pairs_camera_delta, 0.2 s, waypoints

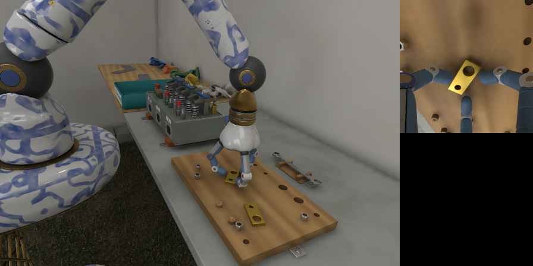R 87 109 611, -4 91 41, 94 17 -29, 43, tips 0 -30 133, 26 15 133, -26 15 132. Base. Camera 354, 4 -91 -41

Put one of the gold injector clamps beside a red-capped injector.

position x=+0 y=+6 z=+4 rotation rx=+0.0 ry=+0.0 rz=-0.1 grip=-1 thumb thumb_x=+0 thumb_y=+0 thumb_z=+0 index index_x=+0 index_y=+0 index_z=+0 middle middle_x=+0 middle_y=+0 middle_z=+0 | base forward=+0 left=+0 turn_left=+0.0
